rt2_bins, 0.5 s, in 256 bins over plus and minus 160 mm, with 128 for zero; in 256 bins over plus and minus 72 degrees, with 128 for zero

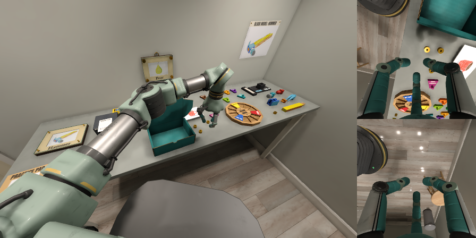R 363 -582 121, 0 0 -100, 5 -100 0, 33, tips 0 -25 146, 21 12 146, -21 12 146. L 568 -66 106, 0 0 -100, 21 98 0, 32, tips 0 25 147, 21 -12 146, -21 -12 146. Base. Camera 108 11 526, 73 13 -67, 17 -98 0

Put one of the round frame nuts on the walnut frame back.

0 128 128 128 128 128 128 194 128 128 128 128 128 128 128 128 128 138 142 113 128 128 128 194 128 128 128 128 128 128 128 128 128 128 128 128
